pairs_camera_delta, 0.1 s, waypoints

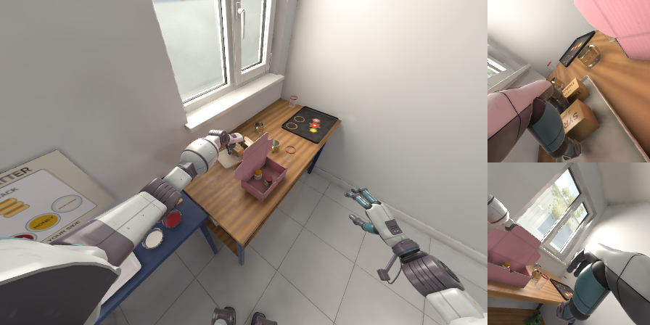R 421 170 630, -12 -10 99, -19 -97 -13, 74, tips 21 11 153, 30 105 155, 6 105 154. L -53 -103 1109, -6 40 92, -73 61 -31, 74, tips 21 -11 153, 30 -105 155, 5 -105 155. Base. Head 11 48. Camera 803, 0 -66 -75

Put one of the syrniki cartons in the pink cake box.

R: position x=+0 y=+0 z=+0 grip=-1 thumb thumb_x=+0 thumb_y=+0 thumb_z=+0 index index_x=+0 index_y=+0 index_z=+0 middle middle_x=+0 middle_y=+0 middle_z=+0 | L: position x=+0 y=+0 z=+0 grip=-4 thumb thumb_x=+0 thumb_y=-3 thumb_z=+0 index index_x=+0 index_y=+3 index_z=+0 middle middle_x=+1 middle_y=+4 middle_z=+0 | head pan=+0.3 tilt=+0.1
